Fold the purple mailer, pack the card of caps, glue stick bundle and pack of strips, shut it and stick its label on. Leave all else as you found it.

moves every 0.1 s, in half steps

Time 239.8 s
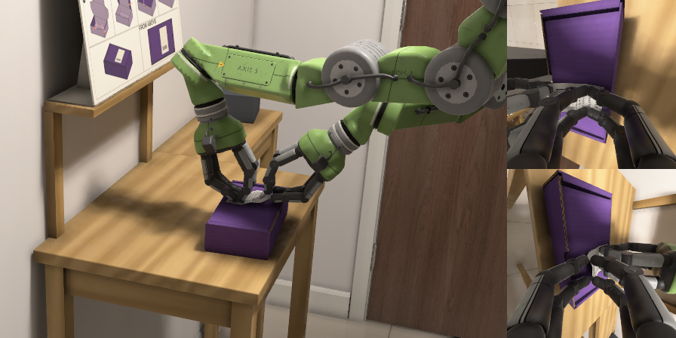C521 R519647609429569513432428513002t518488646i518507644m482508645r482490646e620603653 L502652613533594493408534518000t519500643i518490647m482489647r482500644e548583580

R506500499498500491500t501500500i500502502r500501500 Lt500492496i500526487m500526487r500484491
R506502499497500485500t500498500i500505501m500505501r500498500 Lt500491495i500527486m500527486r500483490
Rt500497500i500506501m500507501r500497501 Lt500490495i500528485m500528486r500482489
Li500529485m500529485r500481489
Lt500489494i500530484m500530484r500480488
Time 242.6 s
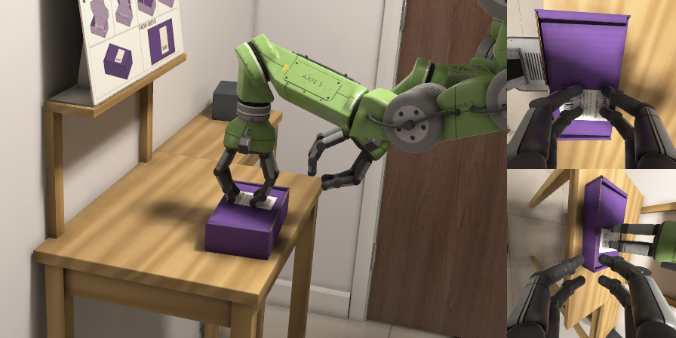C521 R541641616433574505426433505020t518482647i518518647m482518647r482482647e633597670 L506651610496600501402496519026t519521646i518479646m482479646r482520646e573597568

L500522498
L500508498
L502492500
R498502500 L503488515t499500500
L506492530
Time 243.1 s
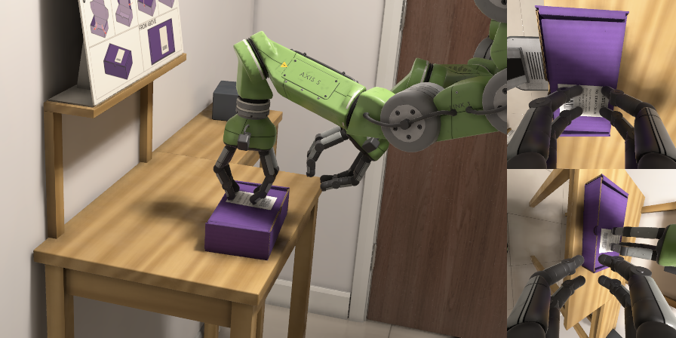C521 R540642616433574505426433506020t518482647i518518647m482518647r482482647e633598670 L506650612497600501402497519026t518521646i518479647m482479647r482521646e572597569

L508506522
L505516507
L502520500t501500500
L502522498
L502508498
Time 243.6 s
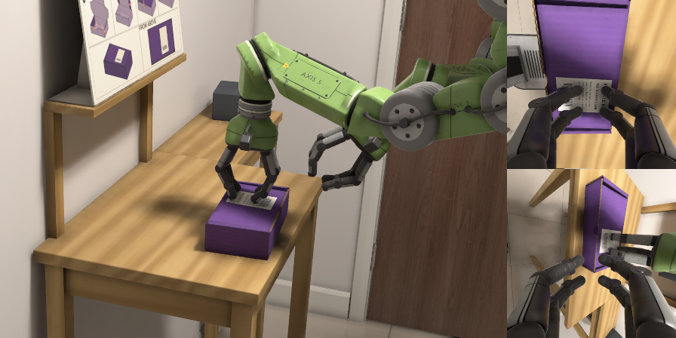C521 R541641615433574505426433505020t518482647i518518647m482518647r482482647e633597670 L507651614496600501402496519026t519521646i518480646m482479646r482521646e572597570

L505492497
L522488494
L536492493
L532506492
L515514497
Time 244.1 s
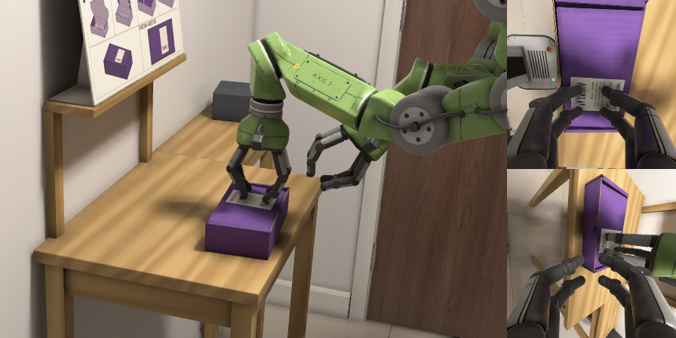C521 R541641616433574505426433506020t518482647i518518647m482518647r482482647e633598670 L512651613496600501402496519026t519521646i518479647m482479647r482521647e576597568

L502522498
L498520500
L500506498
L499490496
L495486483t499500500
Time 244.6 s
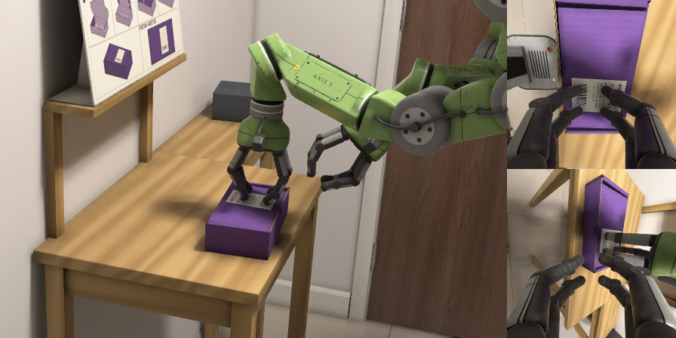C521 R540642616433574505426433506020t518482647i518518647m482518647r482482647e633598670 L512650613497600501402497519026t519521646i518479647m482479647r482521646e576598568

L494492470
L499506475
L502514488
L502520498
L500520500
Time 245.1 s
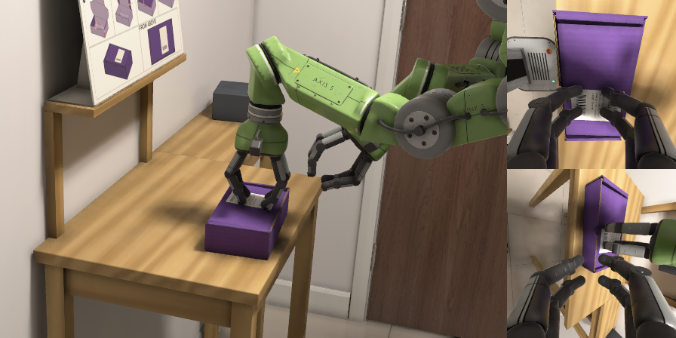C521 R541641615433574505426433505020t518482647i518518647m482518647r482482647e633598670 L511652609496600501402496519026t518521646i518479646m482478646r482521646e577598566

L502506500t501500500
L500484498t501504500i500497500m500497500r500504500
L487454495499498496500i500495500m500496500
L474432487501496494500t500503500i500496500r500503500
L469444459505492495500i500498500
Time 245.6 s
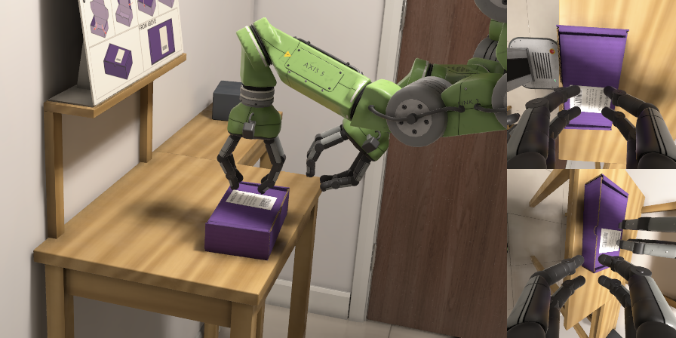C521 R540642616433574505426433506020t518482647i518518647m482518647r482482647e633598670 L507642607499600502401499517033t519525646i518475647m482476646r482524646e574594567

L467466430507488495500
L466480414507488495500
L464488412507488495500
L464492412507486497500
L466492414507486497500
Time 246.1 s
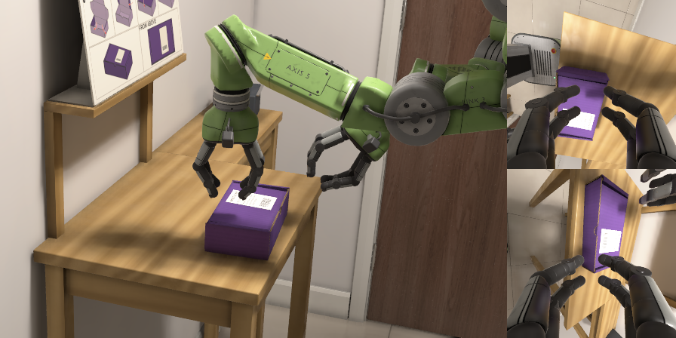C521 R540642615433574505426433505020t518482647i518518647m482518647r482482647e633598670 L498638584503600509400502504034t519525646i518475647m482475646r482525646e570591560

L468492414509488498500
L468492414508488500500
L468492412506486499500
L471492419505488497500
L481494449504492499500
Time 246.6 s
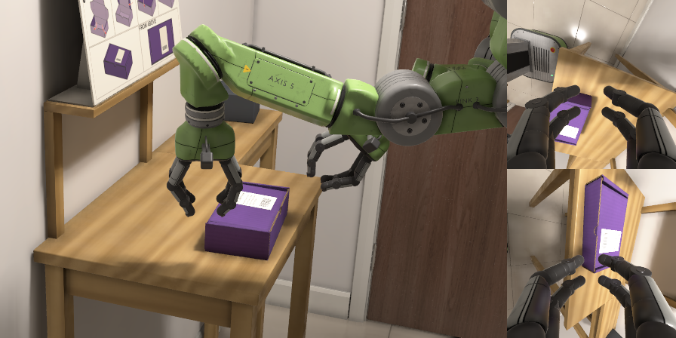C521 R540642615433574505426433505020t518482647i518518647m482518647r482482647e633598670 L489636562504598517400505494034t519525646i518475647m482475646r482525646e563588553

L495498483
hold
L504498503
hold
hold
R504498501
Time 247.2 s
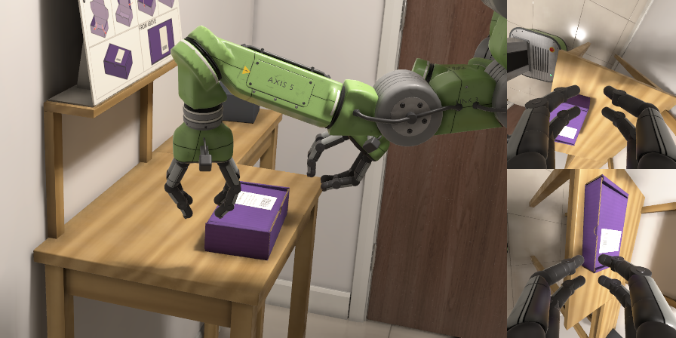C521 R540642615433574505426433505020t518482647i518518647m482518647r482482647e633598670 L489636561503598517400504493034t519525646i518475647m482475646r482525646e563588552

hold
hold
R504500499
hold
hold
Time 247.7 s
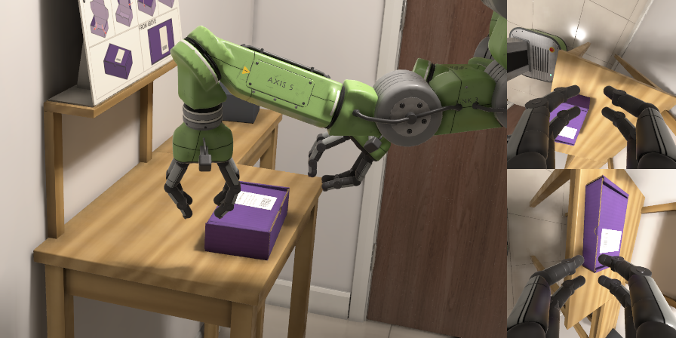C521 R541642615433574505426433505020t518482647i518518647m482518647r482482647e633597670 L489636561503598517400504493034t519525646i518475647m482475646r482525646e563588552

hold
hold
hold
hold
hold
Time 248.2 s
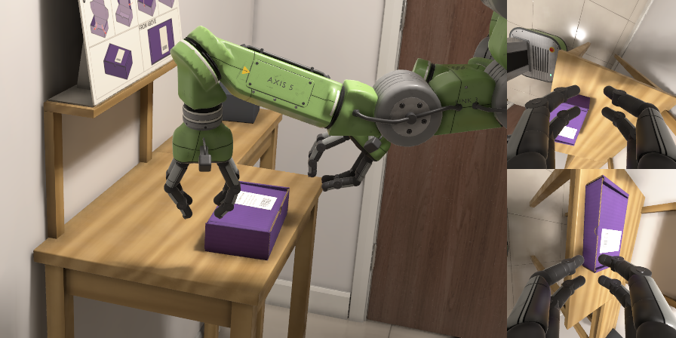C521 R541642615433574505426433505020t518482647i518518647m482518647r482482647e633597670 L489636561503598517400504493034t519525646i518475647m482475646r482525646e563588552

hold
hold
hold
hold
hold
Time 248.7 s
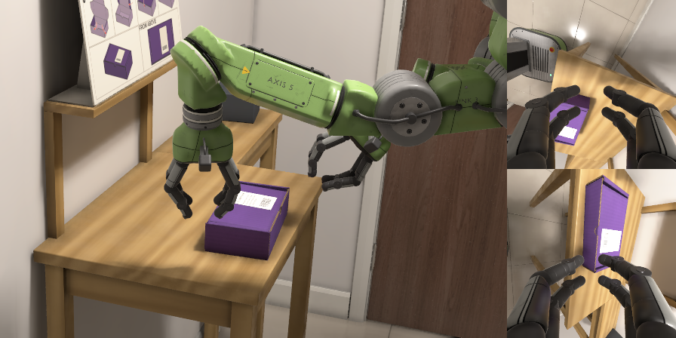C521 R541642615433574505426433505020t518482647i518518647m482518647r482482647e633597670 L489636561503598517400504493034t519525646i518475647m482475646r482525646e563588552

done
